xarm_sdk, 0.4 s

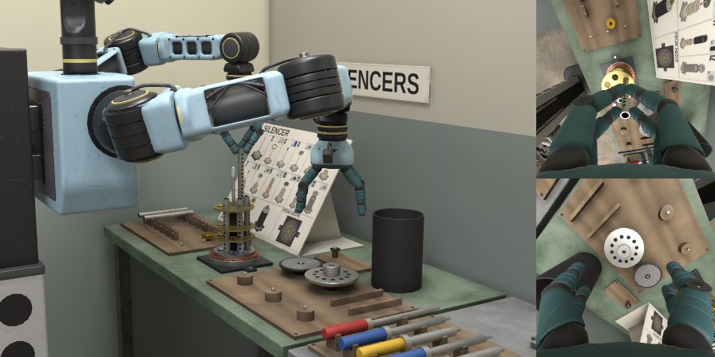R 498 -155 168, 0 0 -100, -76 65 0, 107, tips 19 -61 131, 19 62 131, -19 61 131, -19 -61 131. L 450 138 254, 1 5 -100, 96 -26 0, 0, tips 19 7 130, 19 -6 130, -19 -13 131, -19 13 131. Base. Camera -359 -1374 502, 50 85 -18, 86 -51 0
right.set_servo_cartesian([498.2, -155.4, 167.9, 179.8, 0.1, -130.2])
right.set_gripper_position(811)
right.move_thumb(18.6, -61.2, 131.2)
right.move_index(18.6, 61.6, 131.3)
right.move_middle(-18.6, 61.1, 130.8)
right.move_ring(-18.6, -61.0, 130.7)
left.set_servo_cartesian([450.2, 137.9, 254.4, -179.9, -2.9, 74.8])
left.set_gripper_position(0)
left.move_thumb(18.7, 7.5, 130.3)
left.move_index(18.6, -5.7, 130.4)
left.move_middle(-18.6, -13.5, 131.2)
left.move_ring(-18.6, 12.7, 130.8)
base.move(0.0, 0.0, 0.0)

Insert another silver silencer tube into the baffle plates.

right.set_servo_cartesian([498.4, -155.5, 167.8, 179.8, 0.0, -130.2])
right.set_gripper_position(810)
right.move_thumb(18.6, -61.0, 131.4)
right.move_index(18.6, 61.5, 131.3)
right.move_middle(-18.6, 61.7, 130.7)
right.move_ring(-18.6, -61.1, 130.7)
left.set_servo_cartesian([450.6, 141.2, 247.2, -179.9, -2.9, 74.8])
left.move_thumb(18.7, 5.4, 129.9)
left.move_index(18.6, -2.4, 128.5)
left.move_middle(-18.6, -8.7, 129.4)
left.move_ring(-18.6, 7.6, 128.9)
